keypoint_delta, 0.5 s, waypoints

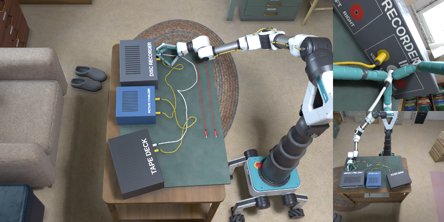R -32 1747 1386, -94 33 -5, -21 -48 85, 7, tips 0 -8 164, 11 7 163, -9 3 165. Base. Camera 1785, 2 86 50, 100 -2 0

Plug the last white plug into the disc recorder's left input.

R497503499500497506503505494t500512494i483490494m515493492 B500500501
